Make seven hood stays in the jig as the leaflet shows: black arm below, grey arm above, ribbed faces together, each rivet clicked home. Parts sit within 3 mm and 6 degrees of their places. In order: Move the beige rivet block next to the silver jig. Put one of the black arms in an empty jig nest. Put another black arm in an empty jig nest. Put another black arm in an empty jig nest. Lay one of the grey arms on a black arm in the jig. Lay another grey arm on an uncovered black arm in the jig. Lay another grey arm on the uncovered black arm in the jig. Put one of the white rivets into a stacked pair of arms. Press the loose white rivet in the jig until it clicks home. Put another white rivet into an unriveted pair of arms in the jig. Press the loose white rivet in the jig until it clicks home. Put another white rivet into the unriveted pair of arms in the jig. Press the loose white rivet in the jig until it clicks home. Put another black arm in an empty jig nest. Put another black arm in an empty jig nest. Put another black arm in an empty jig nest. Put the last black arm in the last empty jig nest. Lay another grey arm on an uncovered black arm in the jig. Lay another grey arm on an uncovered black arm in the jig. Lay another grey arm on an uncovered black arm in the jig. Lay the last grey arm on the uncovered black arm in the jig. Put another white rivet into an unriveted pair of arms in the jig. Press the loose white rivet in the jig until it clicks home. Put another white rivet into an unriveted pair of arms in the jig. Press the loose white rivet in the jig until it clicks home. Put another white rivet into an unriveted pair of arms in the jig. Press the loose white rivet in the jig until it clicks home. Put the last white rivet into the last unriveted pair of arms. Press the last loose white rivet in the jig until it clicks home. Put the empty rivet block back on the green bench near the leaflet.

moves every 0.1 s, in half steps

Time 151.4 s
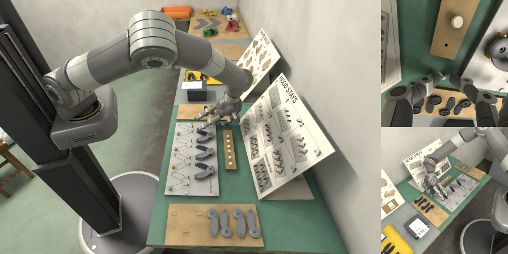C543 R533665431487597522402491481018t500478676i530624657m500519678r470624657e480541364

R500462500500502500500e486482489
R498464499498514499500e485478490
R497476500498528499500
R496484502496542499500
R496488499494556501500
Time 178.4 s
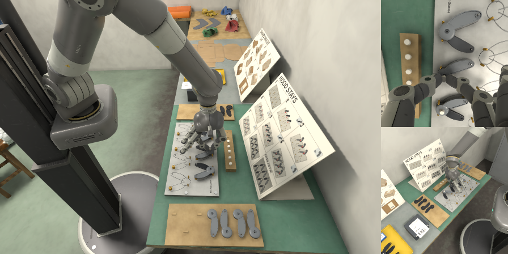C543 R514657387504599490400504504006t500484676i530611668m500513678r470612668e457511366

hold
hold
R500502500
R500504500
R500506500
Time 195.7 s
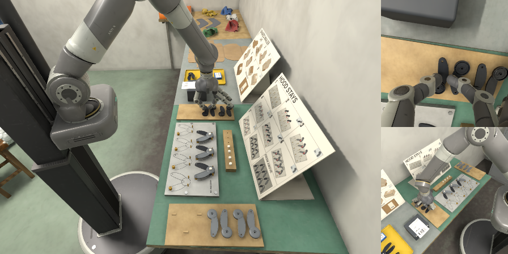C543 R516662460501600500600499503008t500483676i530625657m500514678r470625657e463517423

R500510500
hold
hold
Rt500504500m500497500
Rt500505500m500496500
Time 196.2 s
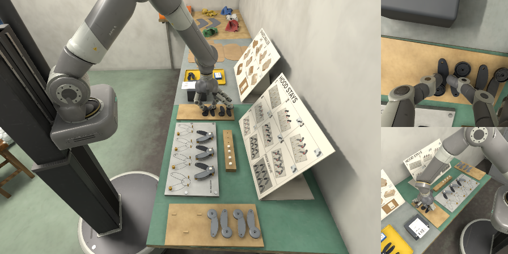C543 R516663460502600500600498503005t500485676i530625657m500513678r470625657e464518424

Rt500505500m500496500
Rt500505500m500496500
Rt500501499m500498499
Rt500502499i500495504m500496498r500497503
Ri500493506r500495504
Ri500493506r500494505
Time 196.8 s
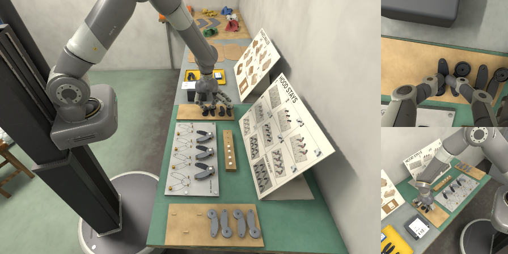C543 R516663460502600500600498503000t500487676i530621660m500511678r470622659e464518424

Ri500492506r500495504
Rr500494505
hold
R500496500i500497502
R497478498i500497502r500499500
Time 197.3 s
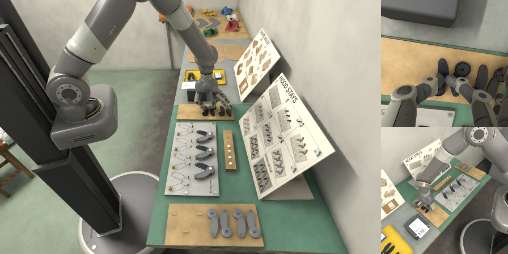C543 R516663460501600500600499503000t500487676i530613666m500511678r470615665e464518424

R493460492500496500500
R482456481500482500500
R469462465500468500500r500497502
R455470451500452500500
R445478441500440500500
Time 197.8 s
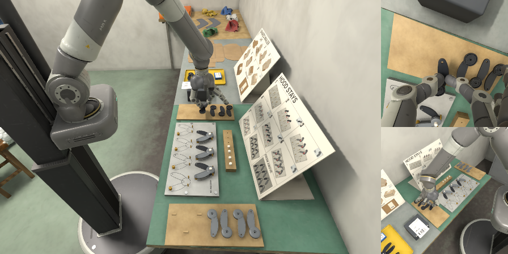C543 R509653453502600501596498527000t500487676i530611667m500511678r470612667e456508415

R437486432500430500500
R433494427500424500500
R437502432500430500500
R445510441500440500500
R458520454499454502500
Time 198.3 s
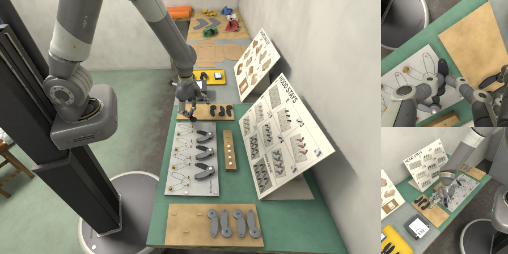C543 R492652435503600503559496581000t500487676i530611667m500511678r470611668e448500400

R469526465499468502500
R482530481500484503500
R492530491
R497520498500500500500
hold
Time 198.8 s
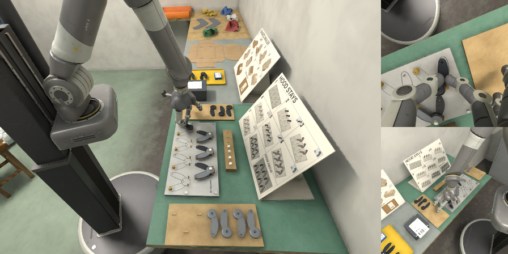C543 R487659430501600503546496589000t500487676i530611668m500511678r470611668e452502399

hold
hold
R503502500
R503504502
R502508501500498500500
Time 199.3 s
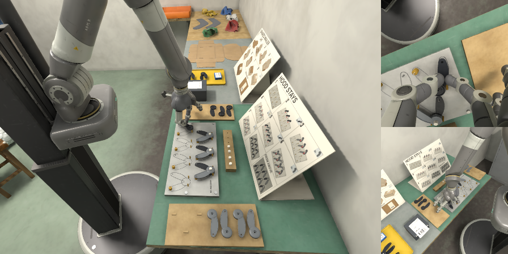C543 R488660430501600503546496589000t500487676i530611668m500511678r470611668e452502399

R502510501
R500510500
R500508500
R500506500
R500504500
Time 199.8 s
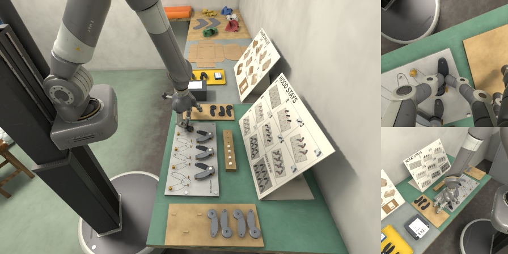C543 R488662430501600503545496589000t500487676i530611668m500511678r470611668e454504400

hold
hold
hold
Rt500501499i500503498m500498499r500503498
Rt500498500i500509493m500501500r500510493
Rt500496500i500513490m500503500r500513490
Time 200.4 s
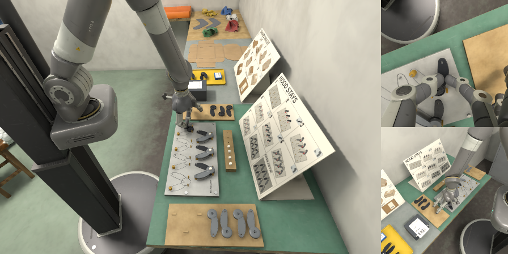C543 R488662430501600503545496589001t500487676i530614665m500511678r470614665e454504400

Rt500496500m500504500
Ri500506495r500505495
R500498500
R502480501
R506462505500504500500
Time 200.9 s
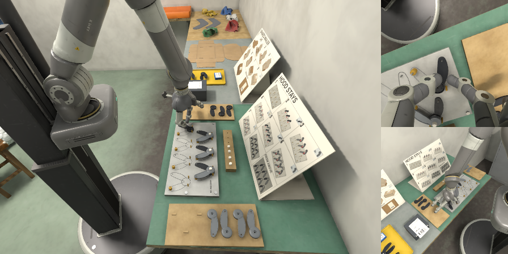C543 R488659430502600503546496589008t500483676i530624657m500515678r470624657e453503399

R520454516500516500500
R536456529499530502500e486490502
R552464541499544502500e500500516
R564472548499556502500e512510530
R572480557500564500500e522518540
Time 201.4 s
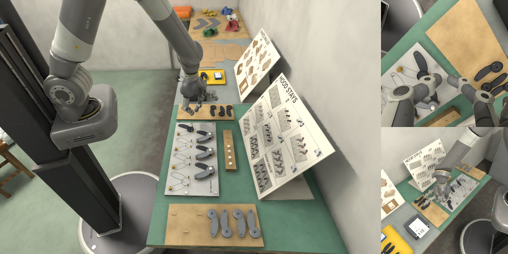C543 R501649440502600502577498564009t500483676i530624657m500515678r470624657e450501402

R578486562500570500500
R576492558500568500500
R569500552500562500500
R555508544500550500500
R542512534498536499500
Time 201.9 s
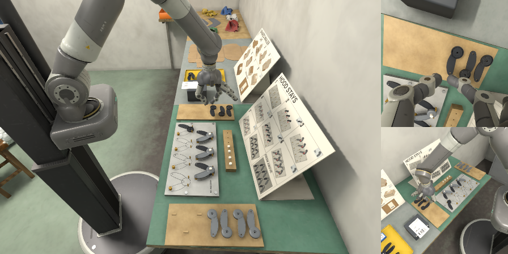C543 R519649455501600500599499511009t500483676i530624657m500515678r470624657e459510415

R530516524500522497500
R519520515501512498500
R509514505
hold
hold
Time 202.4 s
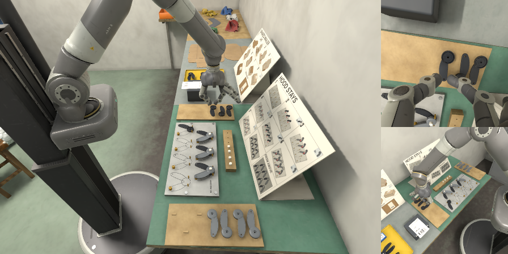C543 R523652457501600500600499503009t500483676i530624657m500515678r470624657e462514419

R500498500
hold
R500512500
R500532500
R502544501
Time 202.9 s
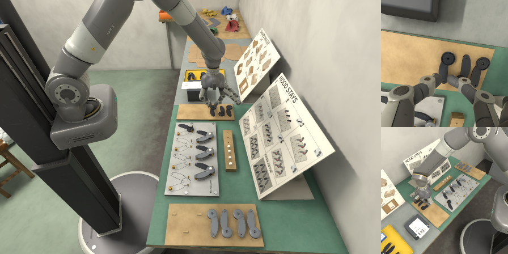C543 R523657458501600500600499503009t500483676i530624657m500515678r470624657e464516420

R502540501500498500500
R502530501
R500522500
R500512500
hold
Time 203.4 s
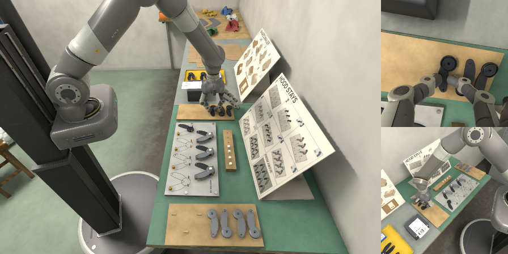C543 R523663458501600500600499504009t500483676i530624657m500515678r470624657e467520421

R500500497
Rt500504500m500496500
Rt500505500
Rt500505500m500496500
Rt500505500m500495500
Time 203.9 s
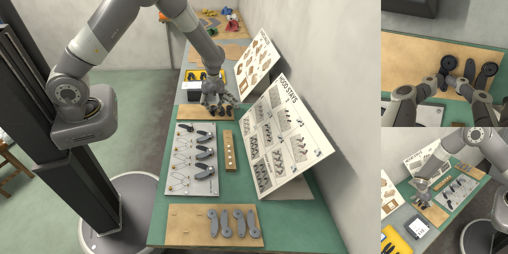C543 R523663458502600500600498504001t500487676i530624657m500511678r470624657e467520421

Rt500504500
Rt500502499m500498499r500500501
Rt500503498i500495504m500496497r500497503
Ri500494505r500494505
Ri500494505r500493506
Ri500494505r500492506
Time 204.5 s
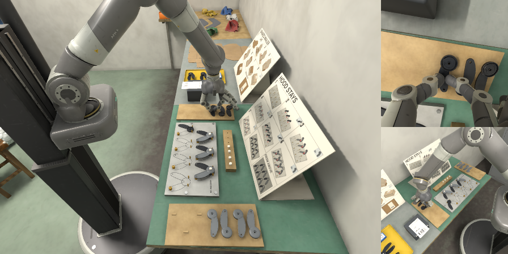C543 R523663458502600500600498504000t500488676i530619661m500511678r470620661e467520421

Ri500494505r500492506
R500496500i500494505
R498480499
R497460495500504500500
R487452477500514500500
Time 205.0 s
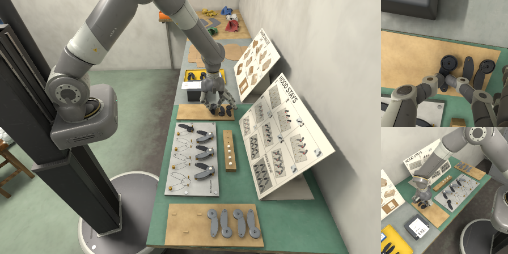C543 R523659457502600500600498503000t500488676i530612667m500511678r470612667e465517420

R478454460500526500500i500500499r500498501
R471462444500540500500
R465470431500552500500i500499500
R459476419500564500500
R454480413500572500500
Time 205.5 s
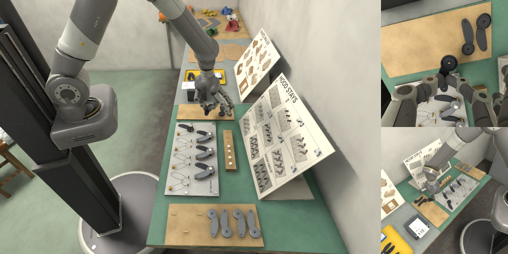C543 R515649440502600499592498461000t500488676i530611667m500511678r470610668e453505414

R452484409499574502500
R452488409499576502500
R454494410499576502500
R453498411499576502500
R454502410497576500500
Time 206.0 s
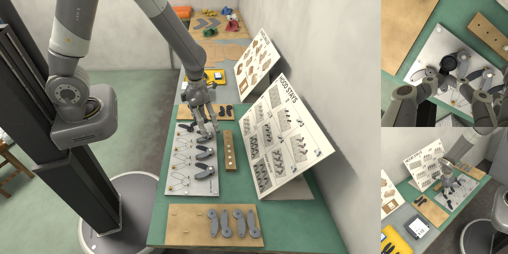C543 R501646415501600498541498409000t500488676i530611667m500511678r470610668e442497409

R452506409497576500500e479488478
R451510410499574502500
R454514413499570502500
R460520422497562500500
R468524434497550500500
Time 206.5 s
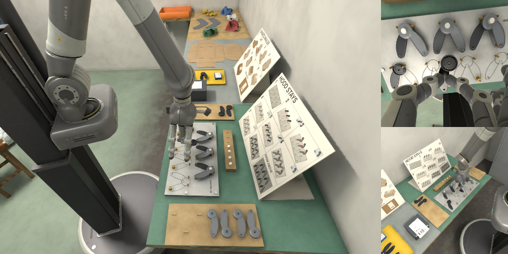C543 R490649393499600498479497402000t500488676i530611667m500511678r470610668e439496403

R474530449499536502500
R480534461499526502500
R489534478
R496530492498502499500
R498518499
